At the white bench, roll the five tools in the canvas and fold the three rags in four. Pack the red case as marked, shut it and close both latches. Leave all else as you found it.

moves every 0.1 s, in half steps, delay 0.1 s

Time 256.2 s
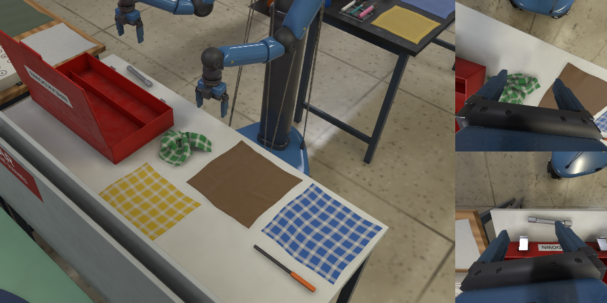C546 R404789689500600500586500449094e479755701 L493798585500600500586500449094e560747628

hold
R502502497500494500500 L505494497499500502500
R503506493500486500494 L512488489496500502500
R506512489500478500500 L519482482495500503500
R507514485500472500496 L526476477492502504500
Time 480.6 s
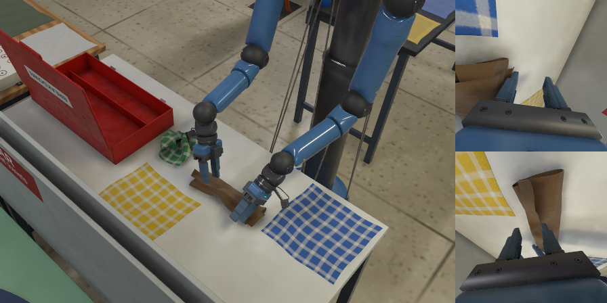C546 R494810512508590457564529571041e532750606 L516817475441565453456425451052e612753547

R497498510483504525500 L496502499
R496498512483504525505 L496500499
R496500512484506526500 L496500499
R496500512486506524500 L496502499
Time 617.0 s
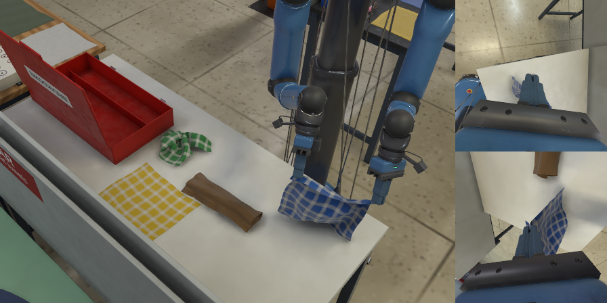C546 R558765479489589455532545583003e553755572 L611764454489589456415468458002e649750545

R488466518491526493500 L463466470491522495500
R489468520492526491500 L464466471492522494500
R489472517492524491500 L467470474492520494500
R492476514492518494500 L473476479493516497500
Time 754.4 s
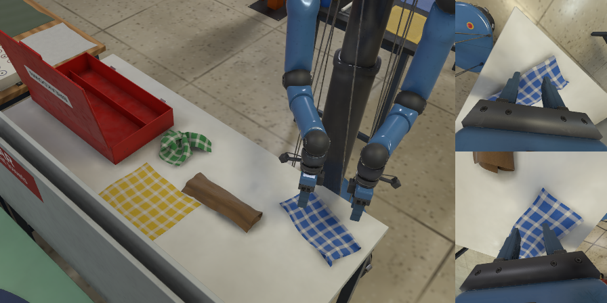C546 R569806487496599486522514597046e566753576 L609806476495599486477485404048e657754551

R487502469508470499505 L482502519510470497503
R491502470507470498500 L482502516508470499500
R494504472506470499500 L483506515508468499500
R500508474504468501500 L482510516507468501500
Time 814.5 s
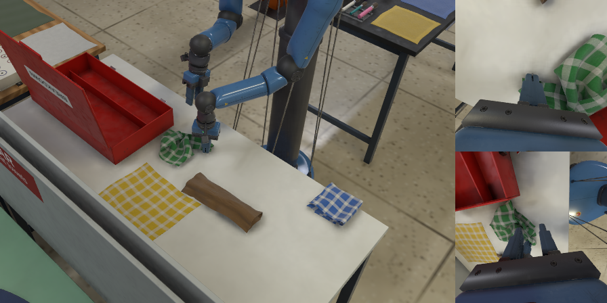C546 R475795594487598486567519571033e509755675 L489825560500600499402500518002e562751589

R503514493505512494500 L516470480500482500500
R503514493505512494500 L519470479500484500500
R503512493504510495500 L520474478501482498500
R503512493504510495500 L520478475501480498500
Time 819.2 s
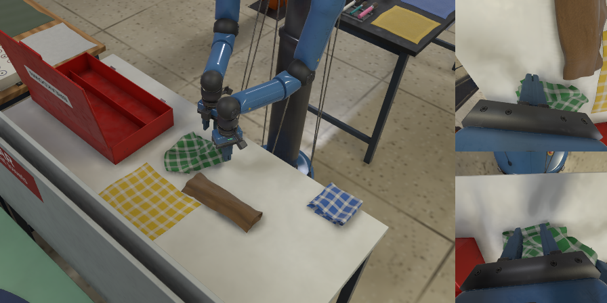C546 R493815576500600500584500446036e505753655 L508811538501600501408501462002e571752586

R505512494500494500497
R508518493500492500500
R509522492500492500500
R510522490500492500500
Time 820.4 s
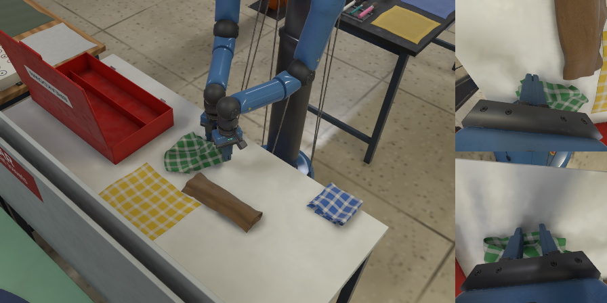C546 R496826573500600500589500455033e505752650 L508811538501600501408501462002e571752586

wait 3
R500502500
hold
R499502502500500500494
hold
R500502500500500500493
R502504501500500500504
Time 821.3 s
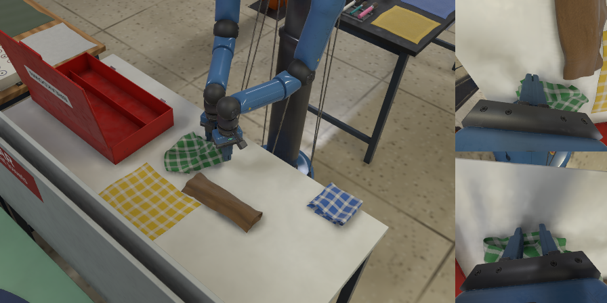C546 R496826572500600500589500455032e505752651 L508811538501600500408501462002e571752586

hold
hold
R499504502502500501495
hold
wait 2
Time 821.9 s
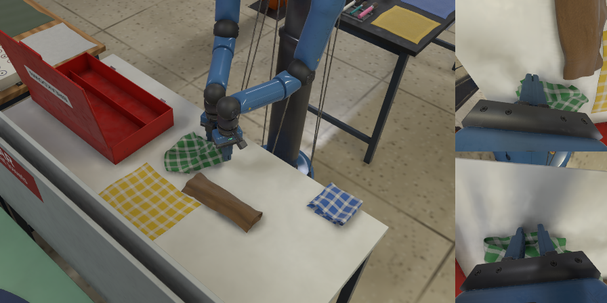C546 R496826572500600500589500455028e505752651 L508811538501600500408501462002e571752586

hold
hold
R499504502500500500495
hold
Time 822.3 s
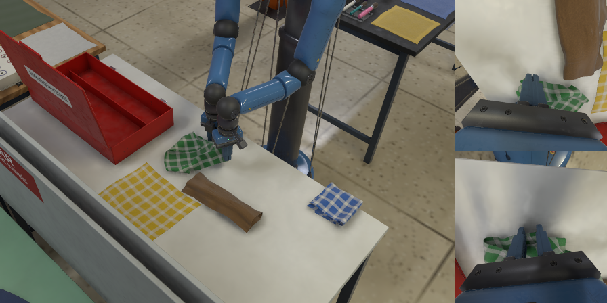C546 R496826572500600500589500455023e505752651 L508811538501600500408501462002e571752586

R500504503502500501495
hold
R499504502501500498496
hold
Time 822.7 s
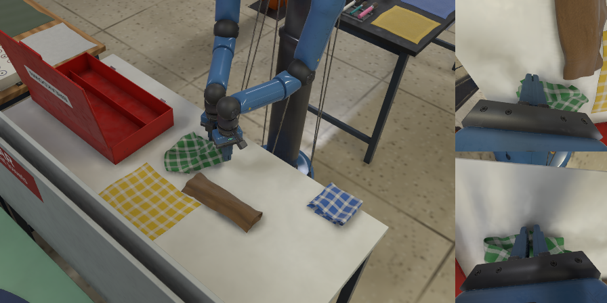C546 R496826572500600499589500455013e505752651 L508811538501600500408501462002e571752586

R499504502500500500497
hold
R500504503502500501495
hold
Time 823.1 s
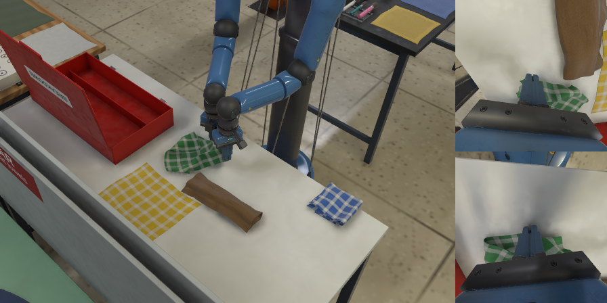C546 R496826572500600499589499455004e505752651 L508811538501600500408501462002e571752586

hold
hold
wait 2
R493494505500492500500 L500494500499498502500
R487482507502482501500 L500486500499494502500
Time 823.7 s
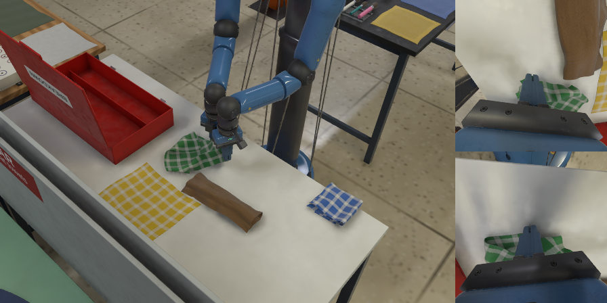C546 R496826572500600499589500455002e505752651 L508811538501600500408501462002e571752586

R480468509502474501500 L502478501499492504500
R477462513500470503500 L503474502498490506500
R477460513500468503500 L504474501498490503500
R476458511502468504500 L504474501498490503500
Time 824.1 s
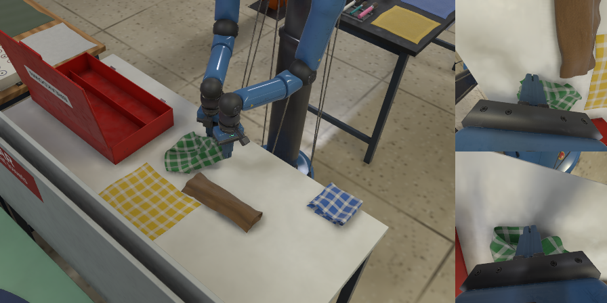C546 R492820575499600500596501472002e505753653 L508807538497600499410497456002e572753588

R476460511502468504500 L502474501498490506500
R476460511502468504500 L502474501498490506500
R474460510500468503500 L503474500496488505500
R474460510500468503500 L503472500496488505500
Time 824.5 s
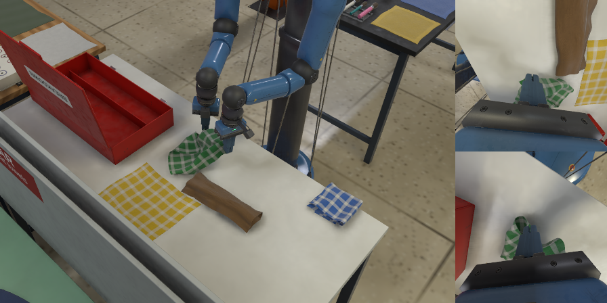C546 R486811577496600500600504496002e504753656 L508801538494600497414493450002e574753589

R474456510499470507500 L499468502495490506500
R472454506497472510500 L495466503494492508500
R471452505496472512500 L493464505494492508500
R469452506494474513500 L493460505494492508500
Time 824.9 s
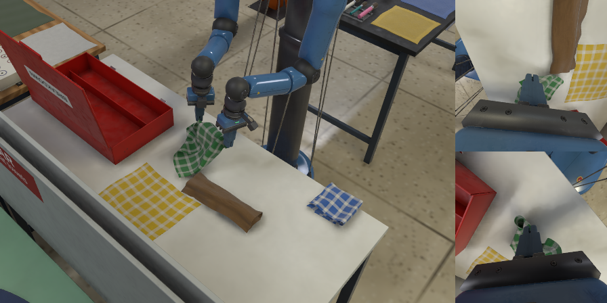C546 R480801579492600497598509520002e504754657 L508794538489599492419487443002e576754591

R471452505494474513500 L492460504493490509500
R471450505494474513500 L492460504491490511500
R471450505494474513500 L492460504493492509500
R471450505493474515500 L492460504493492509500
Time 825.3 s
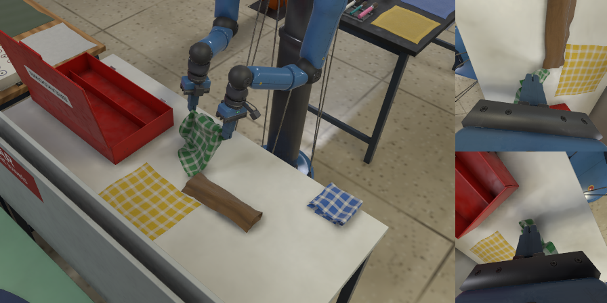C546 R473789580482598489589521541002e504754661 L506784539482597485425477438002e578754592

R469450503493474515500 L492460504493492509500
R470450502494474513500 L493460505493492509500
R472450503494474513500 L493460505493490509500
R472450503494476513500 L493460502493490509500
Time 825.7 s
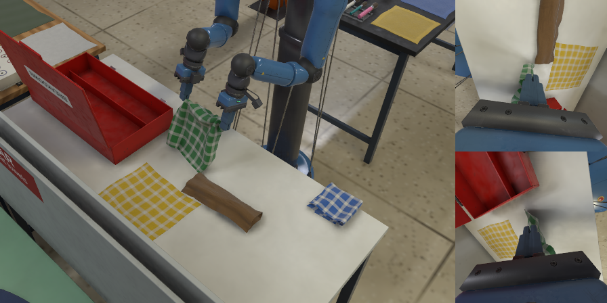C546 R467779581476595481578530555002e504754662 L505776540477595479430469436002e578754593

R473450499493482512500 L491456498493494509500
R474448494493488509500 L492452494491496508500
R477446494493490509500 L492450491491496508500
R477448494493492509500 L492452491494496508500
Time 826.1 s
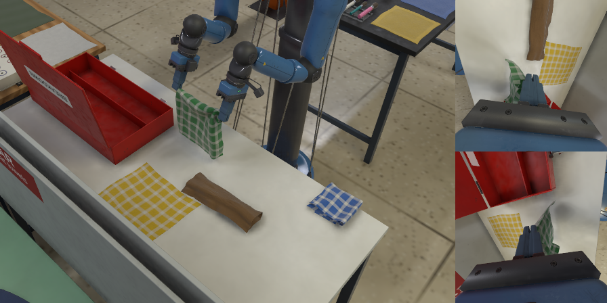C546 R461767581471592472566540563002e503754661 L503766540472592471436460434002e577754593

R478452495492494507500 L492454491494496508500
R479454494493494505500 L492458491492496507500
R484462495495494506500 L494466495493498505500
R490472497496496505500 L495472496495498503500
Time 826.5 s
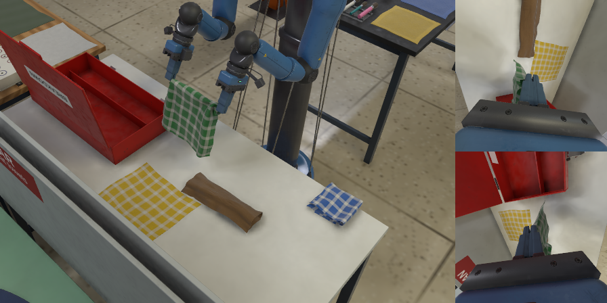C546 R456756580468588466560547564002e501754657 L501756538468588466440453435002e574753591

R493486499498498503500 L500484497
R497496500
hold
hold
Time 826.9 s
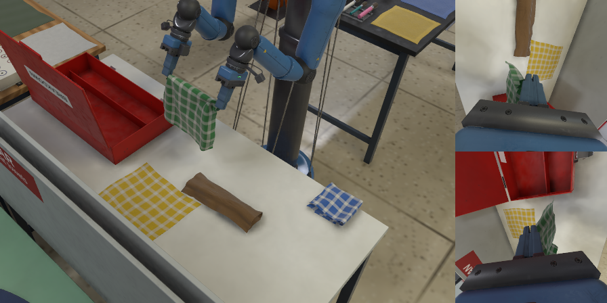C546 R454753579466587463558550565002e500753656 L501752537467587463442451436002e572753590

hold
hold
L500500500
hold
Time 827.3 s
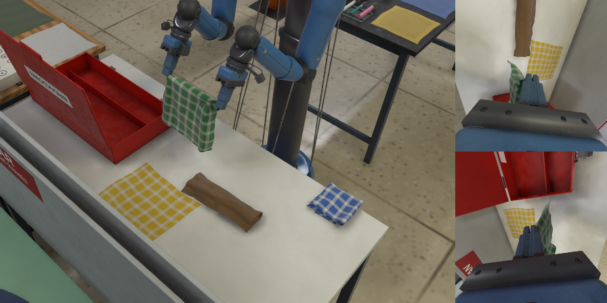C546 R454753579466587463558550565002e500753656 L501752537467587463442451436002e572753590

hold
hold
hold
hold
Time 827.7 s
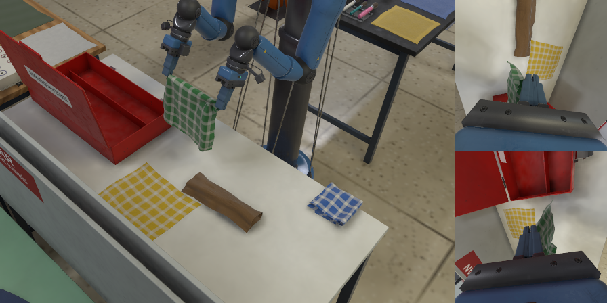C546 R454753579466587463558550565002e500753656 L501752537467587463442451436002e572753590

hold
hold
hold
hold
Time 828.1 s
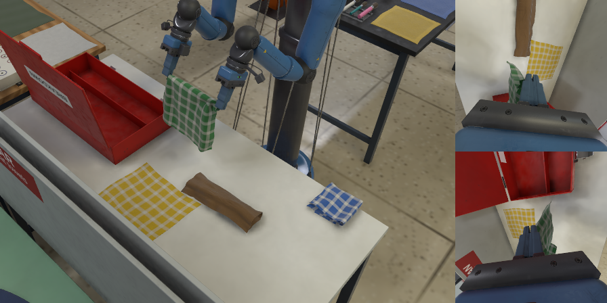C546 R454753579466587463558550565002e500753656 L501752537467587463442451436002e572753590

hold
hold
hold
hold
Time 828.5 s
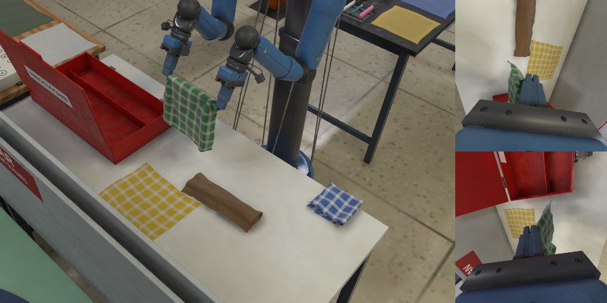C546 R454753579466587463558550565002e500753656 L501752537467587463442451436002e572753590

hold
hold
hold
hold
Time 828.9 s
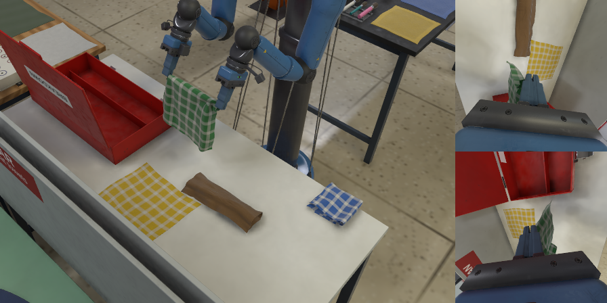C546 R454753579466587463558550565002e500753656 L501752537467587463442451436002e572753590

hold
hold
R494500495 L496502492
R486502486 L491502483
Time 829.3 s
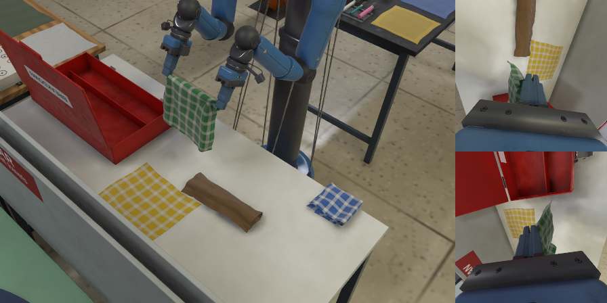C546 R454753579466587463558550565002e500753656 L501752537467587463442451436002e572753590

R481504479 L486504473
R476504476 L482504468499500502500
R473504476500500500500 L483506466
R475502477 L485506468
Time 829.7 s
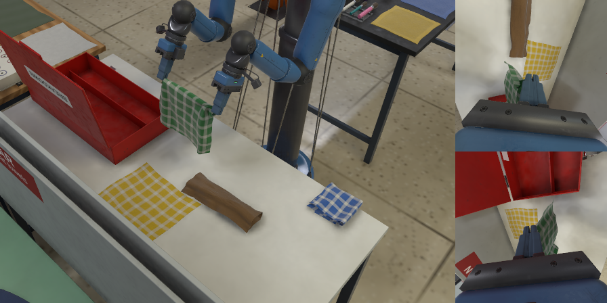C546 R450754574467587463558550565002e498752653 L497754531467587463442450436002e570752588

R478502483 L490502474
R484502488 L494500482
L497500490
hold
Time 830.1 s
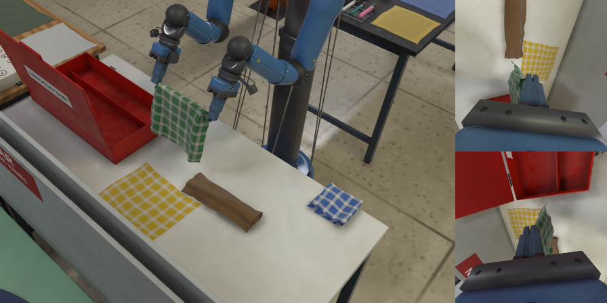C546 R446754570467587463558550565002e495751649 L494754526466587463442450436002e567751585

R498498503
R498498503500502500500
L504500498
R499500502500500500500
